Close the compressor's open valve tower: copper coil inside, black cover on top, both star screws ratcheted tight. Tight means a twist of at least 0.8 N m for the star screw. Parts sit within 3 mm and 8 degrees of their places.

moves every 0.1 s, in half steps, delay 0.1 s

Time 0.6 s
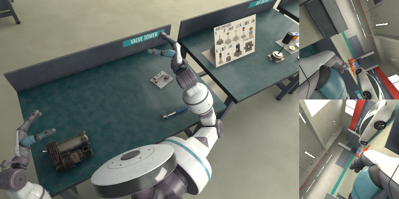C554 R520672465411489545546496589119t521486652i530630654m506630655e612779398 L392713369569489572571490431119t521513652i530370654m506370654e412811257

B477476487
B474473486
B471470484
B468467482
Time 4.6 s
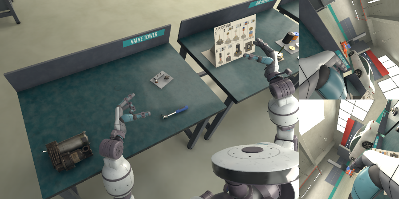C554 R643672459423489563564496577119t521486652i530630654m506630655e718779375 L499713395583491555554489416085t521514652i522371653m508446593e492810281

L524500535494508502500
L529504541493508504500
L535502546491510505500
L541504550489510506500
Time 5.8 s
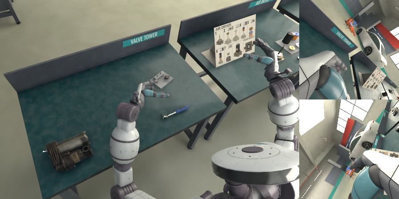C554 R643672460423489563564496577119t521486652i530630654m506630655e718779375 L528719428593517532536473411085t521514652i522371653m508446593e481790308

L558528558478508523500e477432557
L554532557478506523500e479428556
L547536554477504526500e479424553
L539542551477502529500e481422549
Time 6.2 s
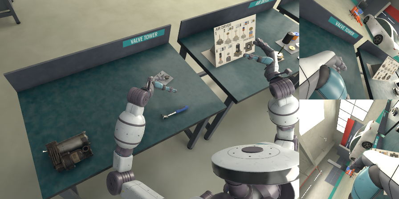C554 R643672460423489563564496577119t521486652i530630654m506630655e718779375 L540727440591536522535465413085t521514652i522371653m508446593e476777321

L531542547478500531500e482418548
L520544543480498532500e484418544
L509544542480496532500e487416541
L496542539481494534500e490414539
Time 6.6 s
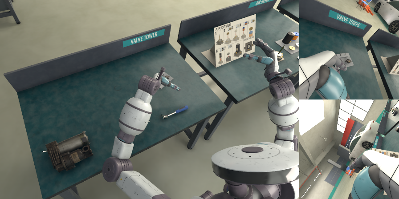C554 R643672460423489563564496577119t521486652i530630654m506630655e718779375 L545737449580558514543460419085t521514652i522371653m508446593e473760331

L485540535481492534500e491414536
L474536532482490535500e493414532
L464532529484488537500e496416529
L456526525485488535500e497416525
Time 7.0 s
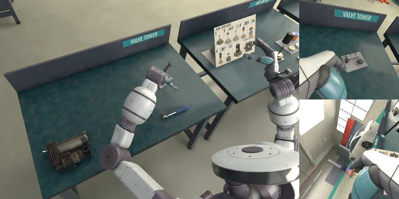C554 R643672460423489563564496577119t521486652i530630654m506630655e718779375 L540747457563577509557461428085t521514652i522371653m508446593e471742338

L449522523487488534500e499420521
L442514521489488534500e501422517
L439510517489486534500e504424517
L436502514491486533500e505432512
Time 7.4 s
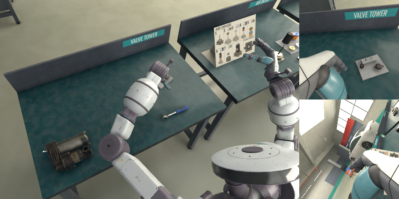C554 R643672460423489563564496577119t521486652i530630654m506630655e718779375 L528752461542591505572471437085t521514652i522371653m508446593e471725343

L434498510491486530500e505436509
L435492509494486528500e505436509
L437490505495488525500e504444505
L441484504496488524500e505452503
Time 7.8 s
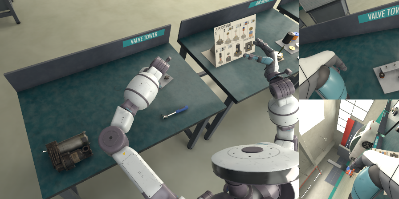C554 R643672459423489563564496577119t521486652i530630654m506630655e718779375 L513752463521598503583484446085t521514652i522371653m508446593e472711345

L446482503496490521500e505456503
L452484501497490518500e505462503
L457484501498492517500e505468503
L467484501499494514500e504472499
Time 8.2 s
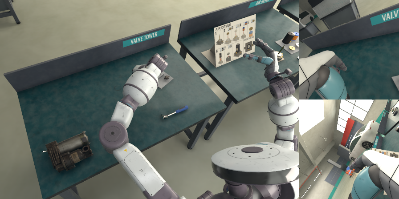C554 R643672460423489563564496577119t521486652i530630654m506630655e718779375 L501748464507600501588494453085t521514652i522371653m508446593e473702346

L476490499498496510500e505482503
L484492500499496506500e503484500
L492500499e500494500
Le500496500
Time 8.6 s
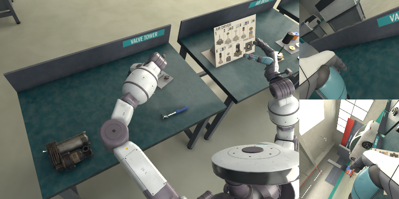C554 R643672459423489563564496577119t521486652i530630654m506630655e718779375 L496746464501600500590500456085t521514652i522371653m508446593e473697346

L500500500498500501500
hold
hold
hold
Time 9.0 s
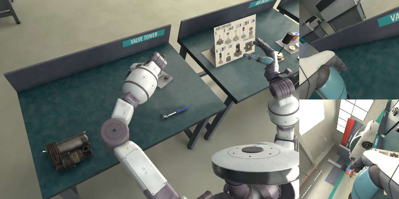C554 R643672459423489563564496577119t521486652i530630654m506630655e718779375 L496746464500600500590500456085t521514652i522371653m508446593e474697346

hold
L511508507t500497501i499510502
L525518518t500493501i499514502
L543530530t500490501i500516501
L554538538t500489500i500513500
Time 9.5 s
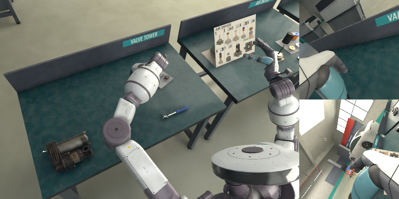C554 R643672459423489563564496577119t521486652i530630654m506630655e718779375 L500749466500600500590500456075t522509653i521382655m508446593e476698348

L564544543t500490500i500511500
L568546548t500490500i500510496e564520543
L569548549t500489500i501511490e571520545
L568546548t500490499i502510485e571522540
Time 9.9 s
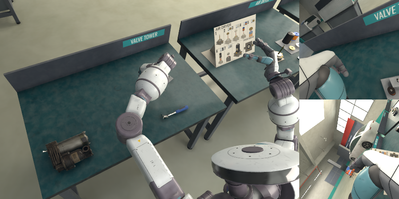C554 R643672460423489563564496577119t521486652i530630654m506630655e718779375 L513758476500600499590499456055t522496653i521397652m508446593e488703357

L564544543503500500500t500489494i503509485e569524540
L557538538t502488486i503509490
L544530529t502489481i501504495
L529518520t501492486i500503499
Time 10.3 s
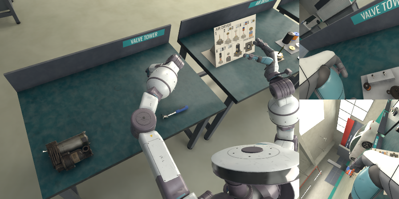C554 R643672460423489563564496577119t521486652i530630654m506630655e718779375 L526767484500600500590499456033t523481644i525410636m508446593e503708366

L513508510t500492492i500502500
Lt500497498
L500500500i500502500
Lt500499500
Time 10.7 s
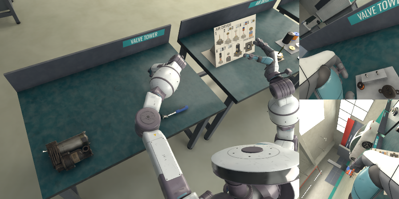C554 R643672459423489563564496577119t521486652i530630654m506630655e718779375 L529769486500600500590500456024t524473633i525412635m508446593e508709368

L501504502t500499500
L500514510t501496499i501504499m500500498
L501526520t500499500i500499500m500500499
L502534524t500499500i500499500
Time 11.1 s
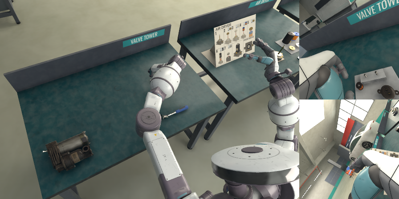C554 R643672459423489563564496577119t521486652i530630654m506630655e718779375 L529771488500600500590500456020t524471633i525415635m508446592e508710368

L502536522m500500501
L501532514
L499528506
L501524502
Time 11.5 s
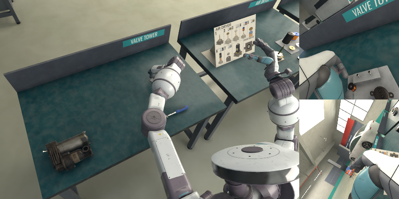C554 R643672460423489563564496577119t521486652i530630654m506630655e718779375 L529778492500600500590500456021t524471633i525413635m508446593e515715370

L501522502e505504503
hold
hold
L499500498
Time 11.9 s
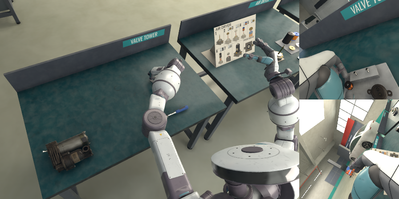C554 R643672460423489563564496577119t521486652i530630654m506630655e718779375 L530782492500600500590500456021t524471633i525413635m508446593e516716371

hold
L500500500498500501500t500498500i500501500
Lt500495500i500505500
hold
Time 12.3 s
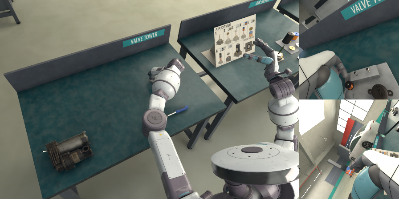C554 R643672459423489563564496577119t521486652i530630654m506630655e718779375 L529782492500600500590500456020t524470633i525413635m508446593e516716371

Li500505500
Lt500498500i500505500
Li500505500
Lt500498500i500505500
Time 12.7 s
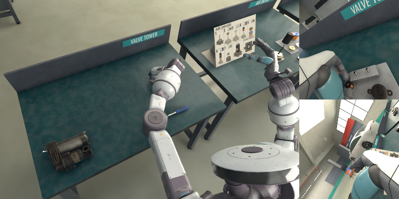C554 R643672459423489563564496577119t521486652i530630654m506630655e718779375 L529782492500600500590500456012t524465633i526420635m508446593e516716371

Lt500497500i500505500
Lt500497500i500505500
Lt500497500i501505500
Lt500497500i501505500
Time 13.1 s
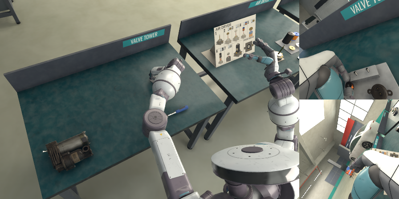C554 R643672460423489563564496577119t521486652i530630654m506630655e718779375 L529781492500600500590500456007t524463633i527426635m508446593e516716371

Lt500496500i501505500
Lt500499499i500501499
L500502500t500497497i500504497m500500497
Lt501494496i501506496m500501496
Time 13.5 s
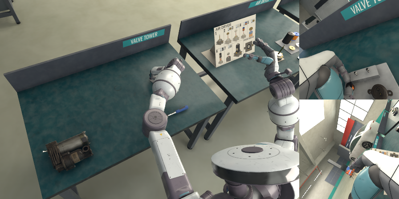C554 R643672459423489563564496577119t521486652i530630654m506630655e718779375 L529781492500600500590500456005t524462634i527427636m508446593e516716371

hold
Lt501492497i501507497m500500496
Lm500500496
Lm500500496
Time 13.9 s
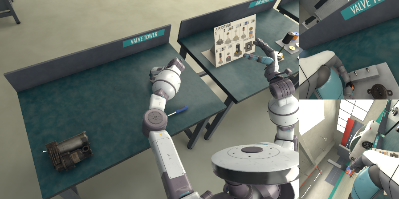C554 R643672459423489563564496577119t521486652i530630654m506630655e718779375 L529782492500600500590500456005t524462633i527428635m508446588e516716371

Lm500500496
hold
L500498500m500500496
L499484498
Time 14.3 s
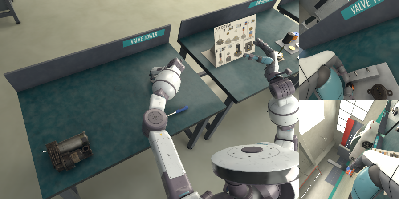C554 R643672459423489563564496577119t521486652i530630654m506630655e718779375 L529782492500600500590500456005t524462633i527428636m508446583e516716371

L495472494m500500497
L484468480500506500500m500499498
L471476462500512500500
L449482438500518500500m500498498
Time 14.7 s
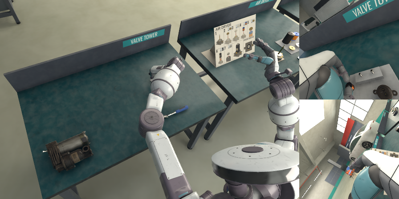C554 R644672460423489563564496577119t521486652i530630654m506630655e718779375 L527776489499600500588501453005t524462633i527427636m509446580e512714369

L435486421499522498500e363484431
L426484410499524498500e362482419
L428484409499526498500e371486412
L428486409497526497500e381490406
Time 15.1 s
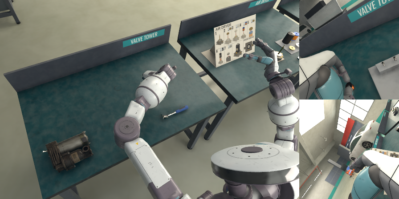C554 R643672460423489563564496577119t521486652i530630654m506630655e718779375 L514773472499600501580502440006t524462633i527427636m508444578e485711356

L428488409497526497500e392492403
L426486410499526498500e401492398
L428486409499528498500e408492391
L428484409499528498500e417492389
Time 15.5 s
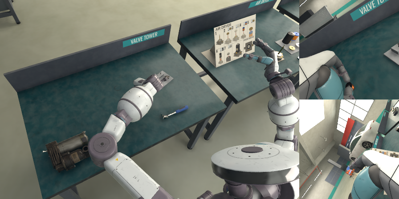C554 R643672460423489563564496577119t521486652i530630654m506630655e718779375 L499770453499600501567502426006t524462633i527427636m508444578e462709335

L428486409499526498500e425494386
L426486410497526500500e432496382
L426484410497526500500e442496385
L428486409497526497500e448496380
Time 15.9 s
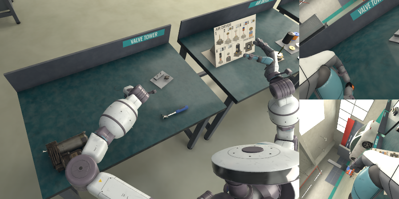C554 R643672460423489563564496577119t521486652i530630654m506630655e718779374 L484766434499600501551501414006t524462633i527427636m508444578e446707311

L428486409497526497500e455498379
L426484410499526498500e464496380
L428488409499526498500e471496379
L428486409499526498500
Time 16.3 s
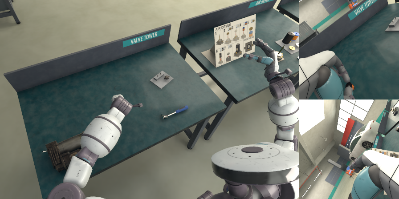C554 R643672459423489563564496577119t521486652i530630654m506630655e718779375 L469763415499600500534501406006t524462633i527427636m508444578e436707286

L428486409499526498500
L426486410499526498500
L426486410499526498500e497498392
L428486409499526498500e502496398
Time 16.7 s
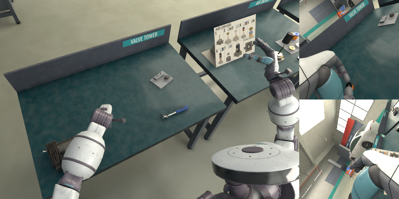C554 R643672459423489563564496577119t521486652i530630654m506630655e718779374 L454760396500600500515500401006t524462633i527427636m508444578e433707260

L429484411500526500500e506500400
L428488409500526500500e509506407
L428492412499526498500e512504417
L429500413499524498500
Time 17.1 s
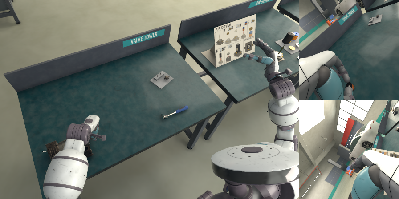C554 R643672459423489563564496577119t521486652i530630654m506630655e718779375 L440758376499600501496501400006t524462633i527427636m508444578e434707239

L434506420499522498500t501492498i502508496
L451510437499518498500
L467504460499514498500
L484502480
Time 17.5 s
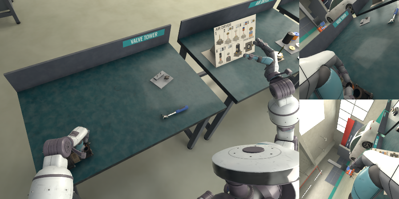C554 R643672459423489563564496577119t521486652i530630654m506630655e718779374 L428758361500600502481502402006t524462634i528428636m508444578e437709225

hold
L500500500498500501500
hold
hold
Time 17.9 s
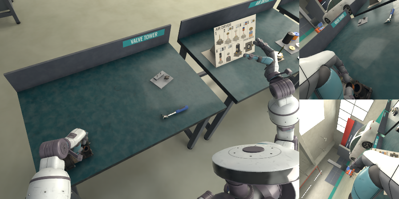C554 R643672460423489563564496577119t521486652i530630654m506630655e718779374 L426759359500600500479501402006t524462634i528428636m508444578e437709224

L505512503
L514522507
L512526505
L505520503
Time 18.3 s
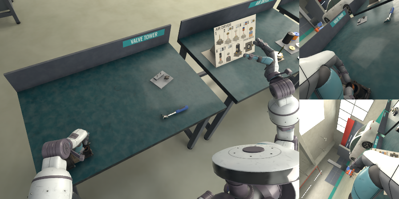C554 R643672459423489563564496577119t521486652i530630654m506630655e718779374 L428762360500600500479500402006t524462634i528428636m508444578e437710224

hold
hold
L500500500
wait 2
L500504500
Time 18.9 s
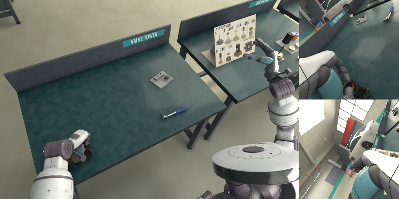C554 R643672460423489563564496577119t521486652i530630654m506630655e718779374 L428764361500600500479500402006t524462634i528428636m508444578e437710225

L500508500502500499500
L501510502
L500500500500500500500
hold
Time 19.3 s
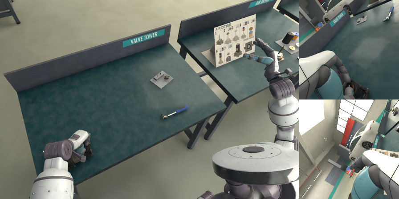C554 R643672459423489563564496577119t521486652i530630654m506630655e718779374 L429765361501600501479501402006t524463635i528429635m508444578e437711224

hold
hold
Lt501491495i500506497
hold
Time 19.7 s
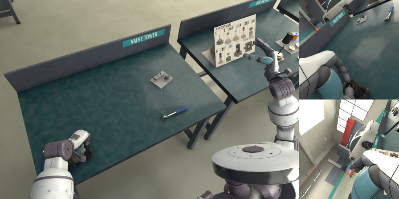C554 R643672460423489563564496577119t521486652i530630654m506630655e718779374 L429764361500600501479501402006t524463635i528429635m508444578e437711224

hold
L498500501496500498500
L498498501489500499500
L500498503483500498500
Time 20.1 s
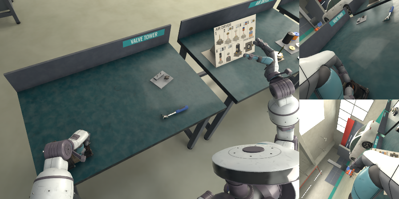C554 R643672459423489563564496577119t521486652i530630654m506630655e718779374 L428764361501600500479500402006t524462634i527428635m508444578e437711225

L501498504483500498500
L500498503487500497500
L500498500494500499500
hold
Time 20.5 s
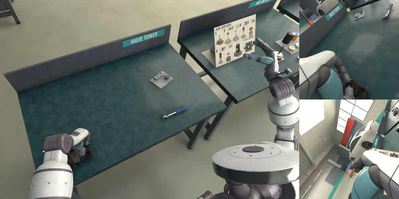C554 R643672460423489563564496577119t521486652i530630654m506630655e718779374 L428764361503599489479490403006t524462634i527428635m508444578e435710231

hold
hold
L502502499
hold
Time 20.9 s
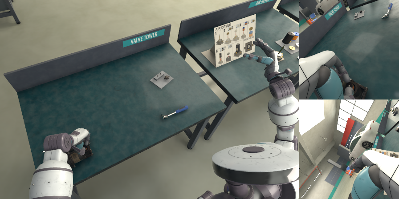C554 R643672459423489563564496577119t521486652i530630654m506630655e718779374 L428764361502599488479489403006t524462634i527428635m508444578e435710231

L502502499
L502504499
L500506500
L500508500
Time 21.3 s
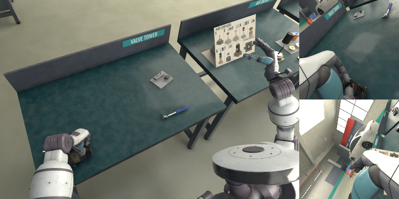C554 R643672459423489563564496577119t521486652i530630654m506630655e718779374 L429765360502599488479489403006t524462634i527428635m508444578e435710231

L500510500
L500510500
L500510500
L500512500
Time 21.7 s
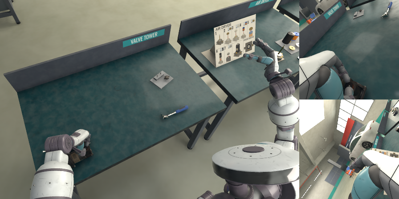C554 R643672460423489563564496577119t521486652i530630654m506630655e718779374 L429767360502599488479489403006t524462634i527428635m508444578e435711231

hold
L500500500
hold
hold
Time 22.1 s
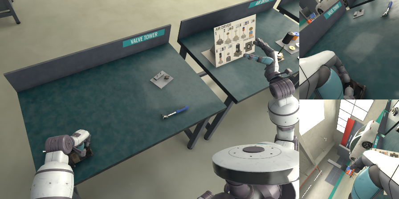C554 R643672459423489563564496577119t521486652i530630654m506630655e718779374 L429767360502599489479489403006t524463634i527428635m508444578e435711231

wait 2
L500500500
Lt501492496i501505498
Lt500497499i500502500
Lt500501500i500499500
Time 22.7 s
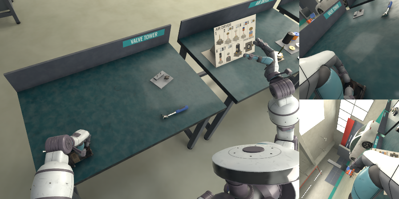C554 R643672459423489563564496577119t521486652i530630654m506630655e718779374 L429767360502599489479489403006t524462634i527428635m508444578e435711231

hold
Lt500502500
Lt500502500i500498500
Lt500503500i499496500
